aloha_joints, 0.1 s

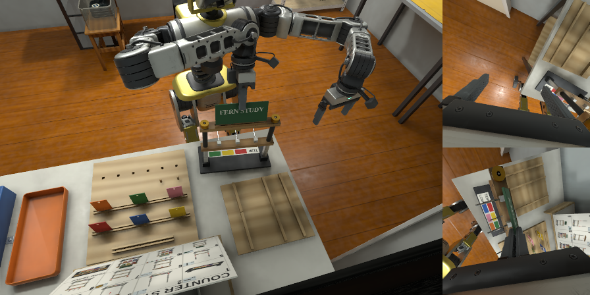R joints 115 17 -85 116 99 -98 24, 349 -23 328, 33 -9 -94, 91 -25 34, 3. L joints 90 57 -77 101 -87 103 -136, 444 278 253, 0 0 -100, 0 -100 0, 110. Torso joints 437. Base. Camera 824 -310 898, -51 24 -83, 39 92 3
[1.575, 0.991, -1.344, 1.761, -1.524, 1.796, -2.366, 1.00, 2.008, 0.297, -1.491, 2.023, 1.722, -1.717, 0.420, 0.03, 0.437, 0.000, 0.000, 0.000]

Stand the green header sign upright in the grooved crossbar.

[1.575, 0.991, -1.344, 1.761, -1.524, 1.796, -2.366, 1.00, 2.008, 0.293, -1.498, 2.024, 1.718, -1.720, 0.431, 0.00, 0.437, 0.000, 0.000, 0.000]
